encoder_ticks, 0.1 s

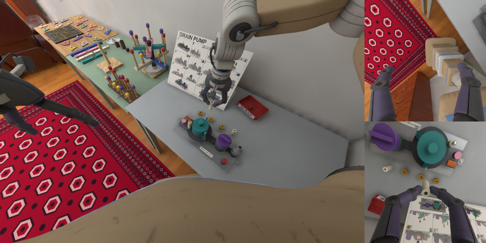R joints 112 18 -115 96 -71 18 111, 394 -211 161, 2 0 -100, 57 82 1, 10, tips 0 -13 145, 0 14 146. L joints 151 40 -122 131 -67 41 -93, 265 242 307, 0 0 -100, 0 -100 0, 126, tips 0 75 146, 0 -74 147. Torso joints 568. Base. Camera 68 -40 566, 53 -6 -84, -15 -99 -2
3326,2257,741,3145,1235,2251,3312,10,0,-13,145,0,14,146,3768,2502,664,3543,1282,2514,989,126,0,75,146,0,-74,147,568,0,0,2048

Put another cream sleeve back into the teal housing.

3349,2249,759,3195,1234,2272,3420,0,0,-1,140,0,-4,138,3767,2502,663,3542,1282,2512,988,126,0,75,146,0,-74,147,569,0,0,2048
